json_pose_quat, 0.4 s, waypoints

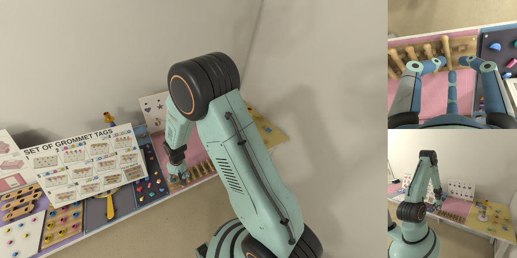R 379 109 847, -1 4 -100, 60 80 2, 29, tips 0 -22 147, 19 11 147, -19 11 147. Base. Head -25 47. Camera 42 176 1562, 62 -29 -73, -42 -91 0
{"arm": {"position": [0.379, 0.109, 0.847], "rotation": [0.012, -0.314, -0.949, -0.016], "gripper": 0.029, "thumb": [0.000, -0.022, 0.147], "index": [0.019, 0.011, 0.147], "middle": [-0.019, 0.011, 0.147]}, "base": [0.000, 0.000, 0.000], "head": [-0.436, 0.821]}

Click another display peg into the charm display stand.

{"arm": {"position": [0.347, 0.113, 0.851], "rotation": [-0.049, -0.487, -0.870, -0.063], "gripper": 0.028, "thumb": [0.000, -0.022, 0.146]}, "head": [-0.429, 0.820]}
